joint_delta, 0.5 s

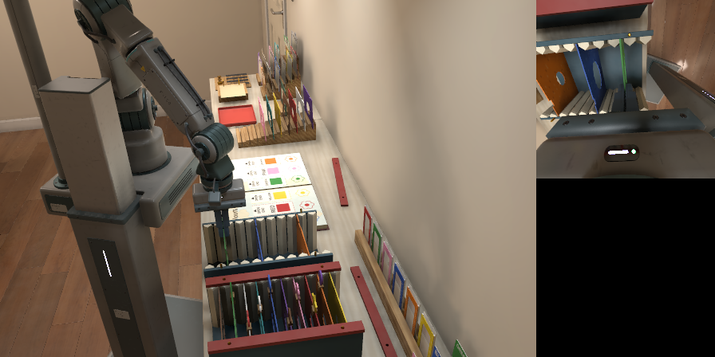R joints -23 -30 -145 117 -26 40 52, -216 -347 164, 0 -1 -100, -38 92 0, 1. Torso joints 590. Base. Camera -1055 -713 847, 82 25 -52, 26 -96 -5

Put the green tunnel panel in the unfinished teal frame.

R492508489499516501486499 T469
